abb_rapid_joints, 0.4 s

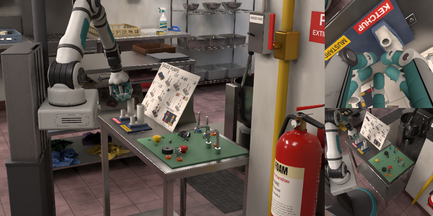R joints -73 35 101 -15 38 63, 266 542 130, 19 7 -98, 91 35 20, 22, tips 0 -19 147, 18 -6 146, 11 15 147, -11 15 147, -18 -6 147. Torso joints 744. Base. Camera 297 -1760 756, 7 96 -28, 100 -7 0
MoveAbsJ [-72.9,34.7,100.9,-14.7,37.9,62.8], vmax, fine, tool0;
g_MoveTo 21.7;
Set_thumb [0.0,-19.2,146.9];
Set_index [17.8,-5.9,146.2];
Set_middle [10.9,14.9,146.5];
Set_ring [-11.1,15.3,146.5];
Set_little [-17.8,-5.8,146.6];
Set_torso [744.4];
Set_base [0.0,0.0,0.0];

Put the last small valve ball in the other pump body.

MoveAbsJ [-63.1,26.7,110.6,-9.1,36.4,48.9], vmax, fine, tool0;
g_MoveTo 23.5;
Set_thumb [0.0,-19.9,147.0];
Set_index [19.0,-6.3,146.3];
Set_middle [11.2,15.8,146.7];
Set_ring [-11.9,16.3,146.7];
Set_little [-18.9,-6.0,146.7];
Set_base [-0.1,-0.2,0.0];
